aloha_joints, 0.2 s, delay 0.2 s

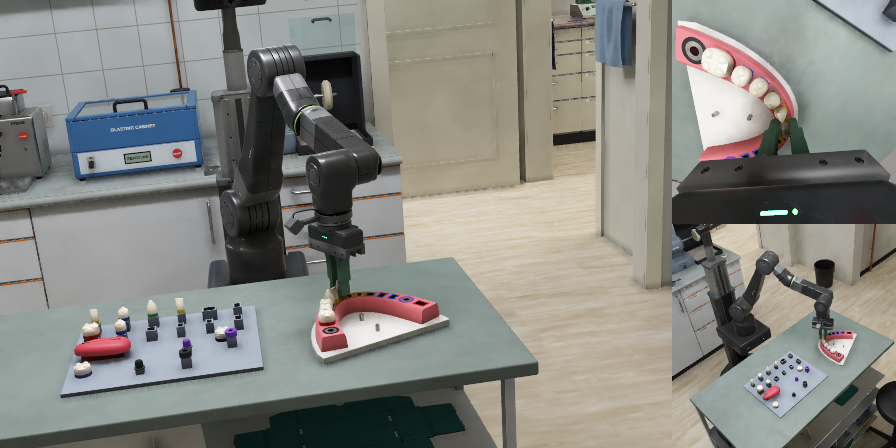R joints -23 40 66 0 74 80, 612 163 944, 0 0 -100, -84 -54 0, 15. Torso joints 377. Base. Camera 2191 44 1567, -95 7 -30, 10 99 -8
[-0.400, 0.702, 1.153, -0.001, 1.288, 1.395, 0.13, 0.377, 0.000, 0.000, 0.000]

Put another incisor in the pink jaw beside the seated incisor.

[-0.399, 0.712, 1.163, 0.000, 1.270, 1.393, 0.00, 0.377, 0.000, 0.000, 0.000]
